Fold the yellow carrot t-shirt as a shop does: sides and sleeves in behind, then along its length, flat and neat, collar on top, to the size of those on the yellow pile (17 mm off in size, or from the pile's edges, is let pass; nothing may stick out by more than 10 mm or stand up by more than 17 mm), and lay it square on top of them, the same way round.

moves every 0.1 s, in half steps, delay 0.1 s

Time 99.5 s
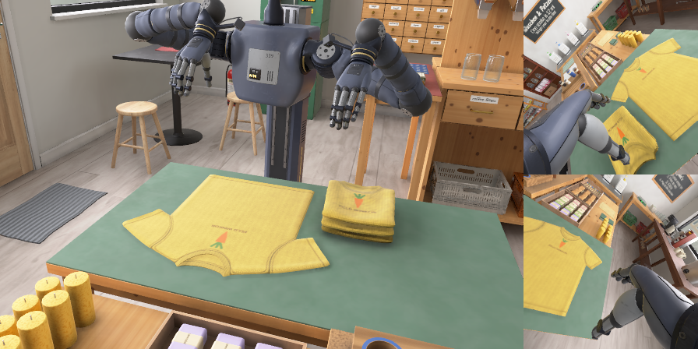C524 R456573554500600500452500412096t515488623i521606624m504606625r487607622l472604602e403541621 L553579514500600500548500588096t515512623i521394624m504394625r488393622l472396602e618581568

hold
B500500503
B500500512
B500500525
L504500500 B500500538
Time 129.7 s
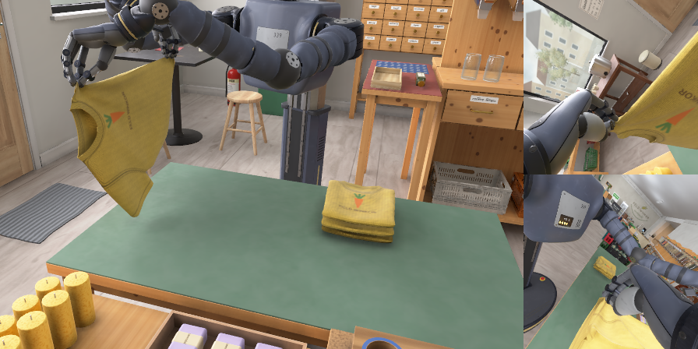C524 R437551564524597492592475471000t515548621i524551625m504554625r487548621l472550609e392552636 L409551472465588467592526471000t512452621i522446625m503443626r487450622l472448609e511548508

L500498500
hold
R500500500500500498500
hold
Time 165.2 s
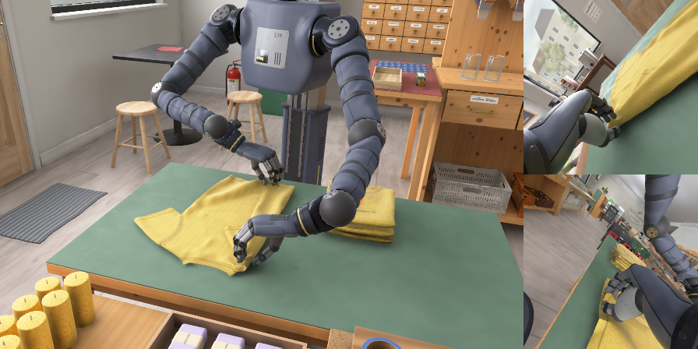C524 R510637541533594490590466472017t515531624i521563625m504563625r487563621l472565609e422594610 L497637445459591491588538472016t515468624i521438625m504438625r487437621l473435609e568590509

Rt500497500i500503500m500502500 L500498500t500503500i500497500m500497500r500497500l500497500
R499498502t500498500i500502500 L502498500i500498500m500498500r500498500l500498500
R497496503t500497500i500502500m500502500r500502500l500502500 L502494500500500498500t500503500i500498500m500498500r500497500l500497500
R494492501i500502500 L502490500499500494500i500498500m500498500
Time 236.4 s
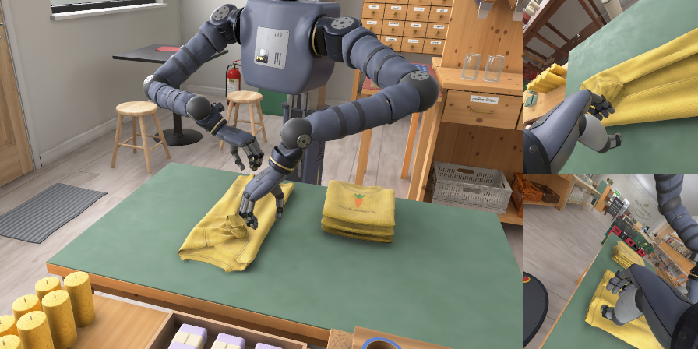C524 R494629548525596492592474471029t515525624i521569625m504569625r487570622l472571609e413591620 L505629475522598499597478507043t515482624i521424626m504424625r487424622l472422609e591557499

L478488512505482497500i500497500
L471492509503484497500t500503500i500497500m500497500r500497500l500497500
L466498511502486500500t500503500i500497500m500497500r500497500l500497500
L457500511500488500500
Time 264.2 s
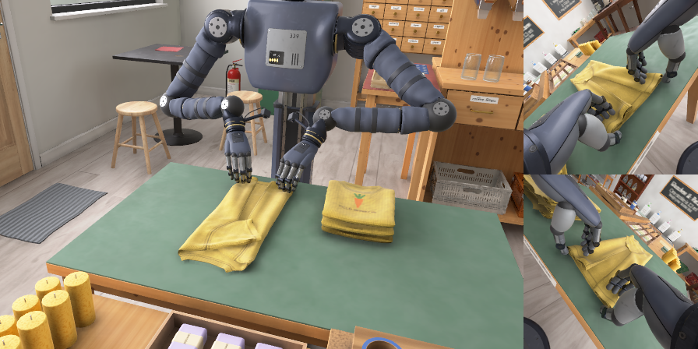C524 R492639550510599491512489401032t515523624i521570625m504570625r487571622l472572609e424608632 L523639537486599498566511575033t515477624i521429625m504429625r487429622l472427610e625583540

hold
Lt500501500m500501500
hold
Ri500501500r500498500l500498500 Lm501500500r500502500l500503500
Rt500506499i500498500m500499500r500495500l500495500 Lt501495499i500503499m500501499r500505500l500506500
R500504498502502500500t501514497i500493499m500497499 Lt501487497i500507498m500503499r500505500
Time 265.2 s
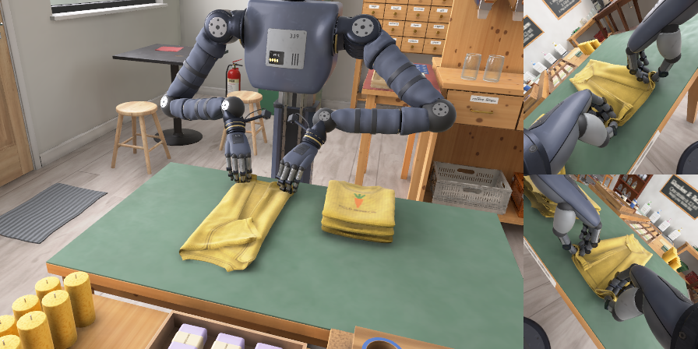C524 R492639549510599491511490401006t517542619i521561623m504566623r487566622l472567609e425608631 L523640537487599498566510575008t516459619i521439623m504433623r487435622l472433610e624584540

Ri500488496m500494499r500497500l500496500 L500500500t502486494i500513496m500506499r500504500l500505500
Rt502515493i500486496m500493499r500496500l500496500 Li500514496r500504500l500504500
R500502500t501514494 L500500498t502487494m500505499r500504500l500504500
R500502500502500500500t501516492i499485495m500494498r500497500l501497500 Lt501488495r500504500l500503500
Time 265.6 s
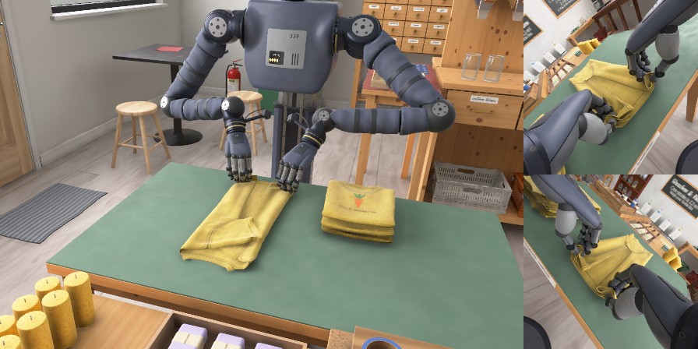C524 R492639549510599492511491401000t517546619i521560623m504560623r487561622l472563609e425608631 L523639537487599499566509575000t517453618i521439624m504440623r487438622l472437610e624584540

Rt501516493i498486495m501494498r500497500l501497500 L498502498502500498500t501488495m500505499l500503500
R500502498t501517492i498485495m501493498 Lt502485493i499516495m500506499r500502500
R498502498502500500500t502520490i499483494m501493498 Lt502482491i499517494m501507498r500502500
Rt502521489i500482493m500492497r500498500l500499500 Lt502481490i498518493r500502500l500501500
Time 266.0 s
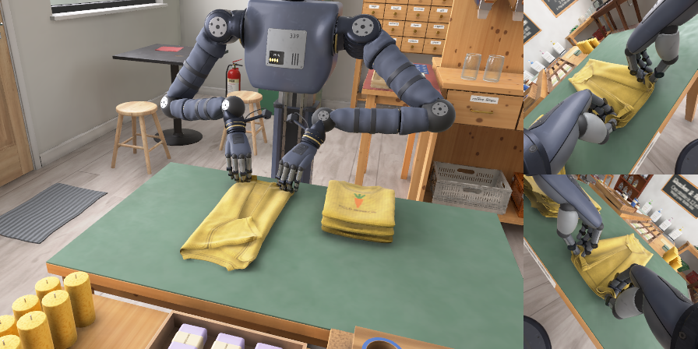C524 R492639549510599492511491401000t517546620i520560625m504559624r487557622l473558609e425609630 L522639537488599500566508575000t517453619i522440625m504442624r487443622l472441610e624583540

R500504500i500481493m500492497l500498500 L500502498t502479489i498519492m500507497r500502500l500502500
R500504498502500500500t502522489r500498500 L498502498502500498500r500502500
Rt502522488m500491497e495498491 Li499520492
Rt502523488i498481492r500498500l500499500 Lt502479489
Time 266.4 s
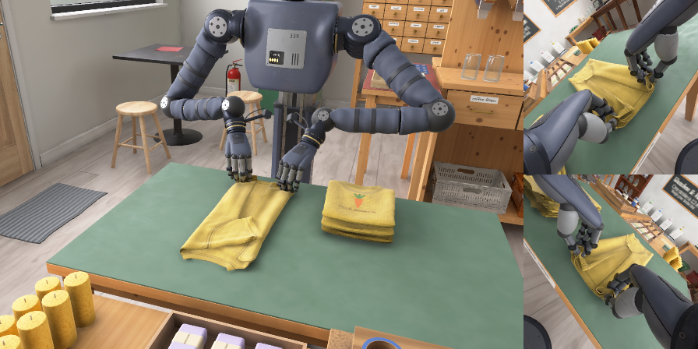C524 R492639549510599493511492401000t517546620i522559625m504558624r487555622l473557609e425609629 L522639537488599500566508575000t517453620i521440625m504443624r487445622l472443610e623583539

Ri498480492m500491497l500499500 Lm501507498r500501500l500501500
Rt502524487l500498500 Li498521492
Rm501491496r500498500 Lt502478488m501508497r500501500
Rt502524487i496480492m501491496 Li499522491r500502500l500501500
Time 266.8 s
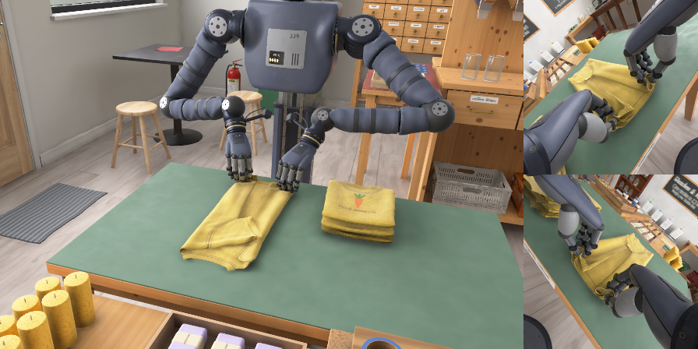C524 R492639549510599493511492401000t517546621i523558625m503556624r487554622l473555609e425608628 L522639537488599500566507575000t517453620i521440626m504443624r487446622l472444610e623583539

Rl500499500 Lt504477488
Ri498480491 Lm501508497l500501500
Rt505524487i502479491
Lt504477487i501523491
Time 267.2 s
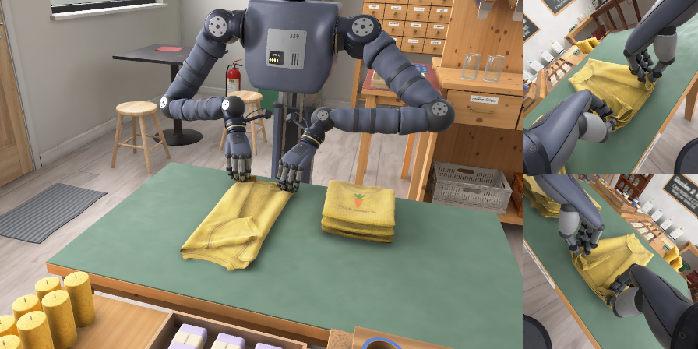C524 R492639549510599493511492401000t514547621i517559626m503556624r487552622l473554609e425608628 L522639537488599500566508575000t515453620i519439626m504444624r487448622l472445610e623583539

Rm501491496
L500504500l500501500
Rr500499500 Lm500508496r500501500
Lm500508496
R498502498502500500500 L500502500
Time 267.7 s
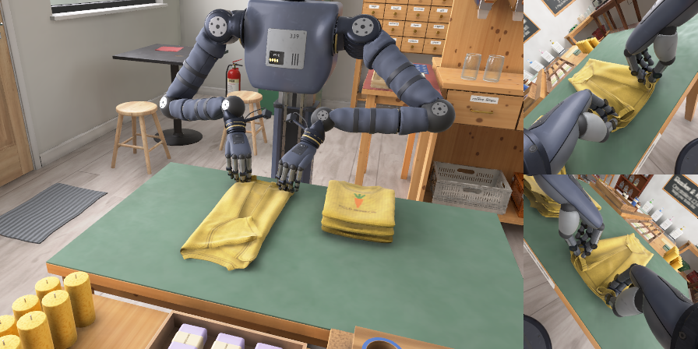C524 R492639548510599493511492401000t516547621i520559626m504555624r487552622l473554609e425608628 L522639536488599500566508575000t518453621i523440626m505445624r487448622l472446610e623583539

R497496496 L499496496t502476487
R497490492 L497488492
R496482487l500499500 L496482487
R494474483 L496476483t501476486i496523490m500507497l500501500
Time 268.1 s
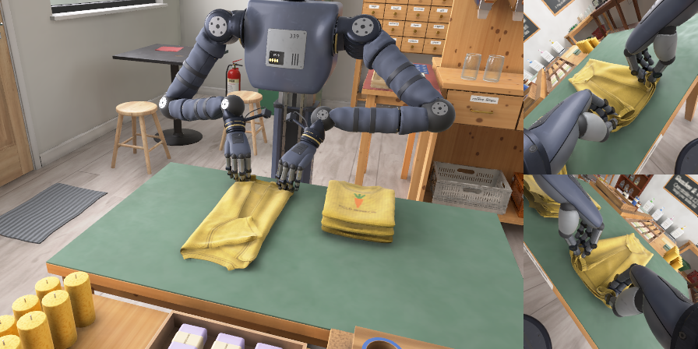C524 R492638548509599494511493401000t516547621i520559626m504555624r487551622l473554609e424608627 L522638536489599501566507575000t518453621i523440626m504446624r487449622l472446610e623583538

R492470481502500500500 L496470481502500498500i496524490r500501500
R492468481 L495468479
R493468479 L493468479m501507497e492478481
R492470481 L494470481t502476487i492521491
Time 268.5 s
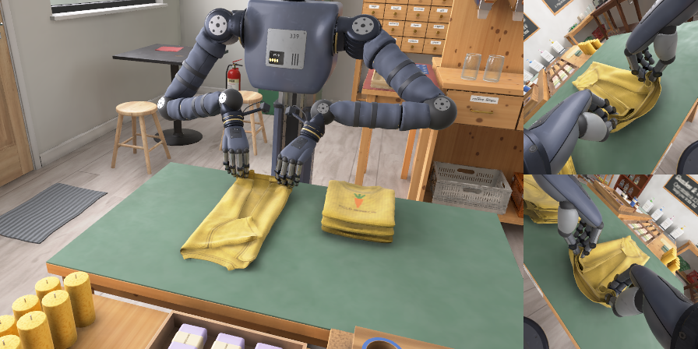C524 R490632544509599495511494401000t516547621i520559626m504555624r487551622l472553609e424608622 L521632532489599501566506575000t518452621i528442626m504446624r487449622l472447610e622580536

R494474485 L496474483i491518492m501508496l500501500
R496480487502500500500 L498480488
R497484490 L497482490i494521491r500501500
R497490492 L499488492500500498500t505478487i497524490m501511495
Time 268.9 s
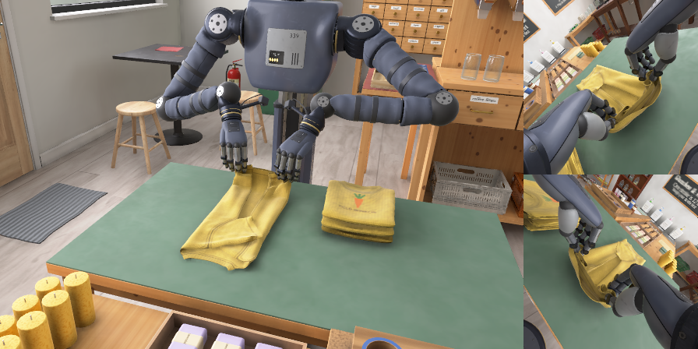C524 R489626540509599496511495401000t516547621i520559626m504555624r487551622l472553609e424607617 L520626528489599502566506575000t514449620i522441626m504444625r487450622l472448610e622576533

hold
Li499525489
hold
Lt505477487l500501500
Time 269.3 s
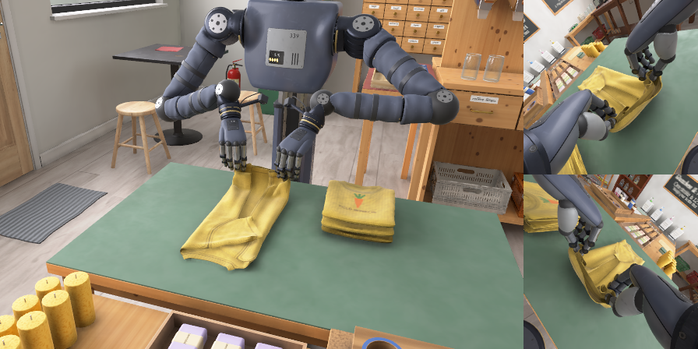C524 R488625539509599496511495401000t516547621i520559626m504555624r487551622l472553609e424607615 L520625527490600502566505575000t514450620i524442627m503443626r487451622l472448610e621575532

hold
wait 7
R500496498 L498498498
R496484487 L496484487
R491470475 L491470475
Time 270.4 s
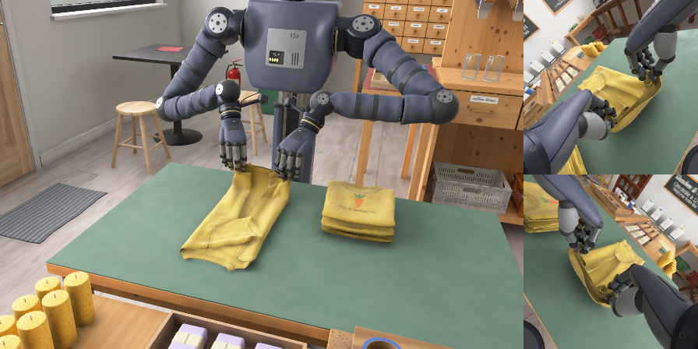C524 R489625539509599496511495401000t516547621i520559626m504555624r487551622l472553609e424607615 L520625527490600502566505575000t514449620i524443626m503443626r487451622l472449610e621575532

R488464468 L490464467502498500500
R488464466502502500500 L490464467
R488466468 L490464469
R490466469 L490464469
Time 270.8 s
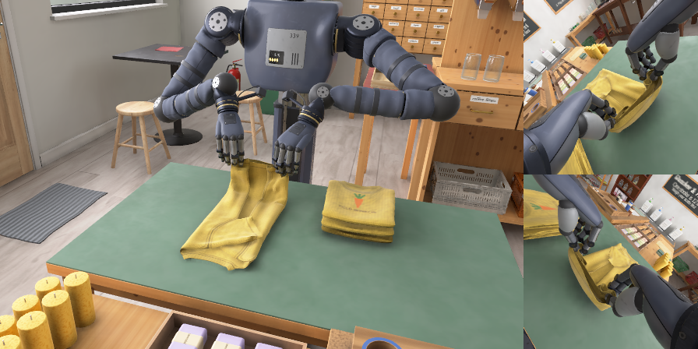C524 R487619534509600496511495401000t516547621i520559626m504555624r487551622l472553609e424605607 L518619521490599502565505575000t514449620i524443626m503443626r487451622l472449610e620571529

R490466469 L490466469500498498500
R488466468 L490466469
R488468468502502500500 L490468469e488476482
R490468467 L490470469
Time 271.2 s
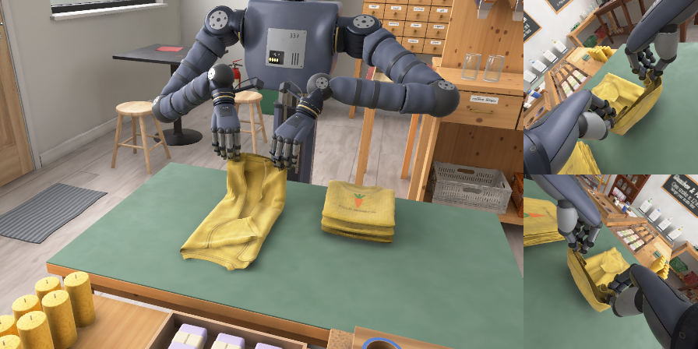C524 R484611526509600497511496401000t516547621i520559626m504555624r487551622l472553609e424602599 L515610514491600503565504576000t514449620i524443626m503443626r487451622l472449610e617568525

R490466467 L490470469
R490466469 L490468469502500500500
R490466469502500500500 L490466469502500498500
R490464467 L490464469
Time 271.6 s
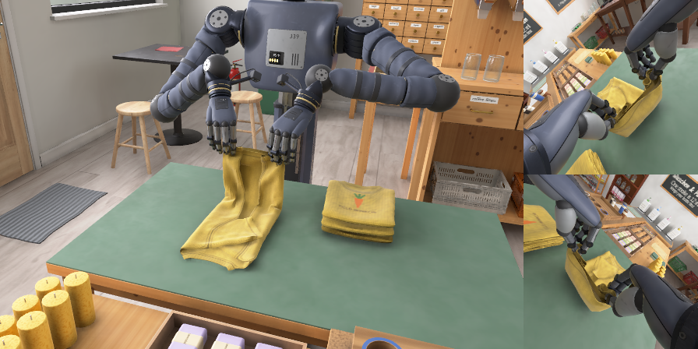C524 R482603519509600498510497401000t516547621i520559626m504555624r487551622l472553609e425599591 L513604507491600503565503576000t514449620i524443626m503443626r487451622l472449610e615563522

R490464467 L490466469
R488466466 L490470469502500498500
R490470467502500500500 L490472469
R490474467 L490476469
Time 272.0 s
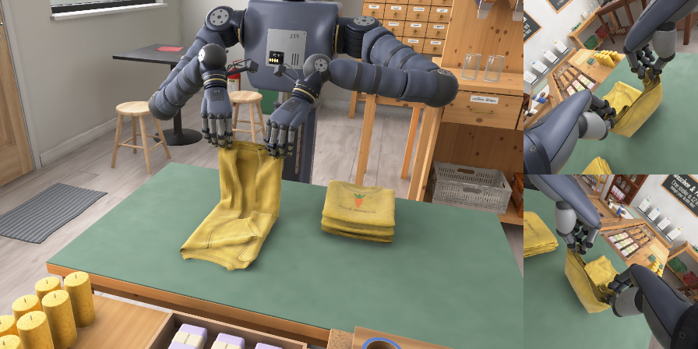C524 R480597512509600499510498401000t516547621i520559626m504555624r487551622l472553609e426594583 L511597501492600504565502576000t514449620i524443626m503443626r487451622l472449610e611559519

R490482467502500500500 L492484469
R490488467 L490490469500500498500
R490496467502500500500 L490496469502500498500
R488504466 L490504469
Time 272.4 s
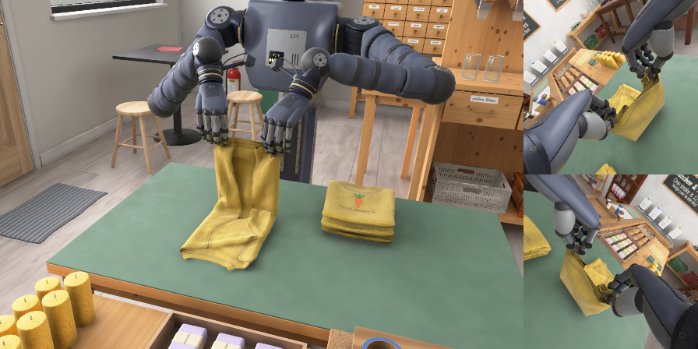C524 R477592504509600501510500401000t516547621i520559626m504555624r487551622l472553609e427590577 L509593493493600505565500576000t514449620i524443626m503443626r487451622l472449610e608557517

R488512466502500500500 L490510467502498498500e485498494
R488514466 L490514467e483498494
R488518464502500500500 L488516466500500498500e483500494
R488522464 L490522469
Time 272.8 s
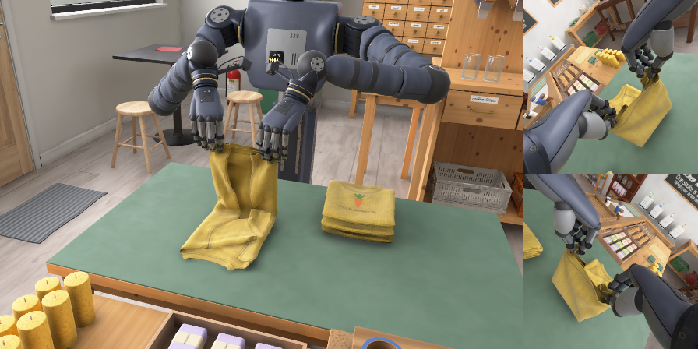C524 R475594497509600503510502401000t516547621i520559626m504555624r487551622l472553609e428588574 L507594486494600507564498576000t514449620i524443626m503443626r487451622l472449610e604557516

R490524465502502500500 L490524467502500498500
R490524467502502500500 L490526467
R490524467502500502500 L490524469502500498500
R490524467502500500500 L490524470
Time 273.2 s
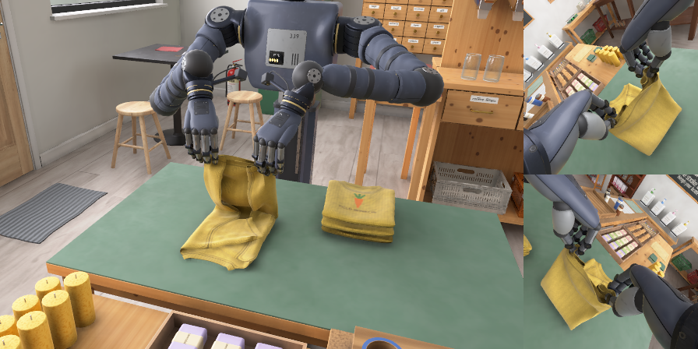C524 R472599489509600505510504401000t516547621i520559626m504555624r487551622l472553609e430588572 L505600479496600509565496576000t514449620i524443626m503443626r487451622l472449610e600558515

R488526466502500500500 L490526469502500498500
R488528466502500500500 L490530469
R490532467502500500500 L490532467500500498500
R490534467504500500500 L490532469502500498500
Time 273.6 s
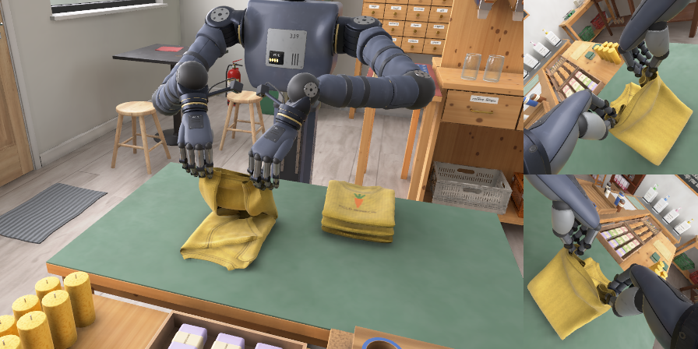C524 R470605481508599507510506401000t516547621i520559626m504555624r487551622l472553609e433586569 L502606472497599511565494576000t514449620i524443626m503443626r487451622l472449610e595560514

R490534467 L490532469502500498500
R490532469502500500500 L490534470502500498500
R490532470502500502500 L490532470502498498500
R491532473502500502500 L491530473
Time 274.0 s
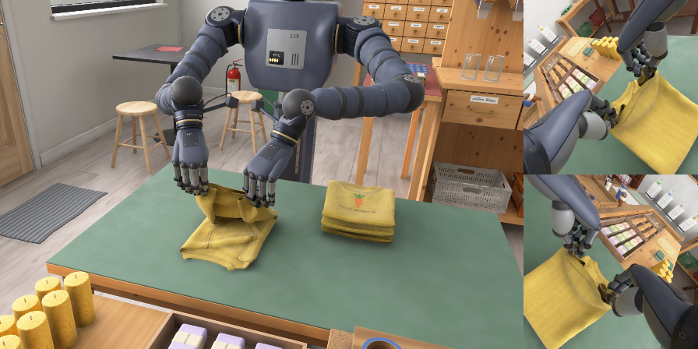C524 R468612474508599510510509401000t516547621i520559626m504555624r487551622l472553609e436585566 L500613465499599513565491576000t514449620i524443626m503443626r487451622l472449610e588563514

R493530475502500500500 L493528477500500498500
R493528477504500500500 L495528479502500496500
R495526479 L494526481
R494526481502502500500 L492524481502500498500
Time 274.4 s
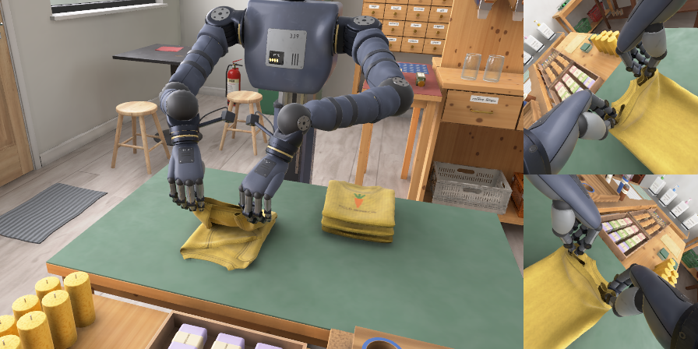C524 R466619469507599513510512401000t516547621i520559626m504555624r487551622l472553609e440583562 L499619459501599515564488576000t514449620i524443626m503443626r487451622l472449610e582565514

R494526483502502500500 L494522481502500498500
R494524483504500500500 L494522483502500498500
R496522483 L494522485500500498500
R496520485502500500500 L496520487500500498500
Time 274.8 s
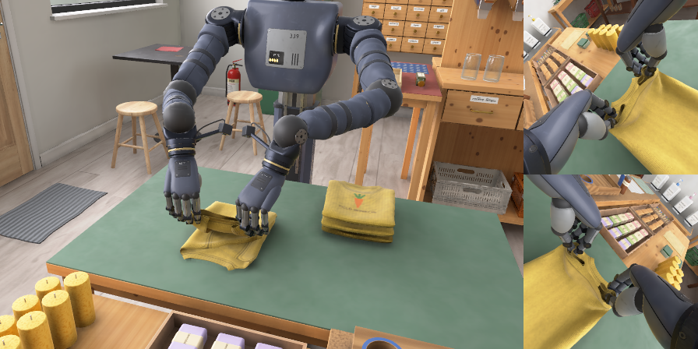C524 R465624465507599515510514401000t516547621i520559626m504555624r487551622l472553609e444580559 L497624456502599517564486576000t514449620i524443626m503443626r487451622l472449610e575566514

R497514492 L497512492
hold
hold
hold
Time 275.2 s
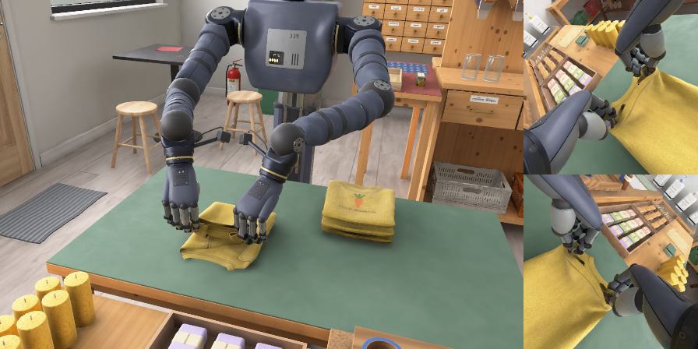C524 R464628463507598516510516402000t516547621i520559626m504555624r487551622l472553609e446579557 L497628454503598517564485575000t514449620i524443626m503443626r487451622l472449610e572567514

hold
hold
R500502498502500500500 L500502498502500498500
R499506494 L499506494
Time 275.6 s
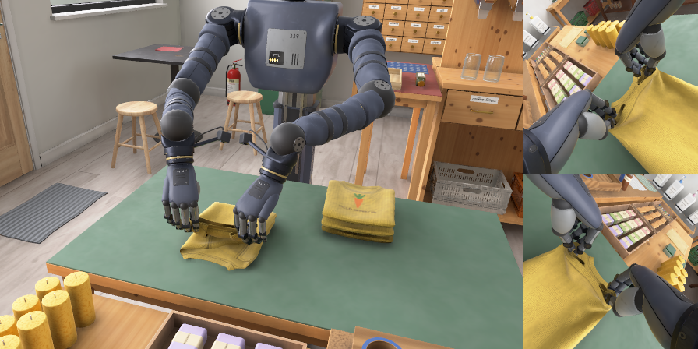C524 R464628463507598516510516402000t516547621i520559626m504555624r487551622l472553609e446579557 L497628454503598517564485575000t514449620i524443626m503443626r487451622l472449610e572567514

R499510490502500500500t503524487i499478491 L495510491502500498500
R497514490504500500500 L496512487502500498500
R496514485m501491496 L494514485502500498500
R498514486502500500500r500499500 L494516485502500498500
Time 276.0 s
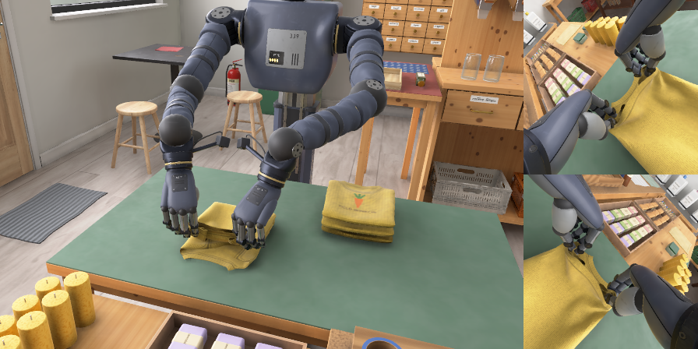C524 R464630461507598519510518402000t516548621i520559626m504555624r487551622l472553609e449576555 L496630451504598519564482575000t514449620i524443626m503443626r487451622l472449610e567567515

R499514488504500500500t503525486i499477490 L494514487500500496500
R499512488l500499500 L493512489500500496500
R499510490502500502500m500490496 L495510489502500498500
R499508494e548442472 L497508492
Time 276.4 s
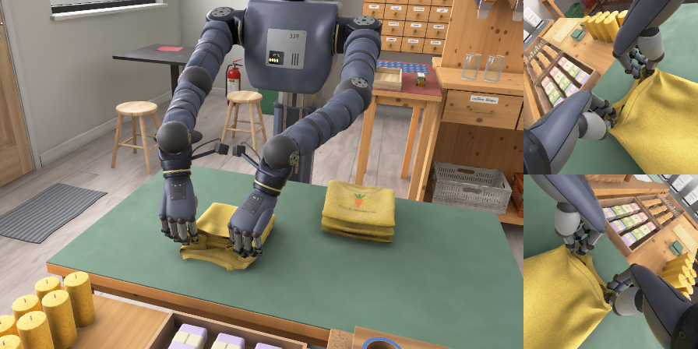C524 R463633458507598521510520403000t517548621i523558626m504555625r487550622l472552609e456569550 L495633449506598521563480575000t514449620i524443626m503443626r487451622l472449610e558566516

R498504498e537454478 L499504496
Rr500499500e515484492 L500502500
hold
hold
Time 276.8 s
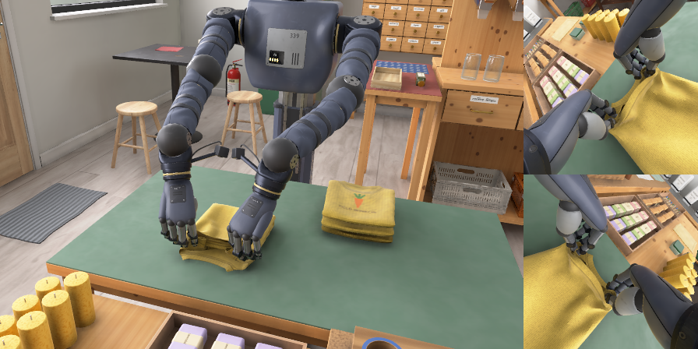C524 R463634457506597521510521403000t517548621i523558626m503554625r487550622l472552609e462560546 L494634448506597521563479575000t514449620i524443626m503443626r487451622l472449610e553565517

hold
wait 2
L502500500
hold
hold
